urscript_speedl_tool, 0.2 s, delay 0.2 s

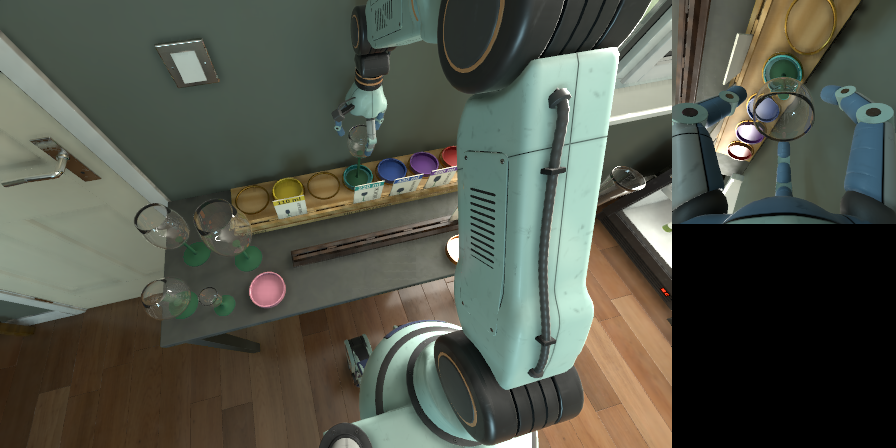R 68 517 533, -1 100 0, -24 0 97, 92, tips 0 -54 146, 47 27 147, -47 27 147. Base. Head -14 62. Camera 717, 0 88 47, 100 0 0

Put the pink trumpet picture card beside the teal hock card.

speedl(in_tool([0.000, -0.001, -0.056, 0.00, 0.00, 0.00]), a=5)
rq_move(88)
set_thumb([0.000, 0.000, 0.000])
set_index([0.000, 0.000, 0.000])
set_middle([0.000, 0.000, 0.000])
set_base([0.000, 0.000, 0.00])
set_head([0.00, 0.00])
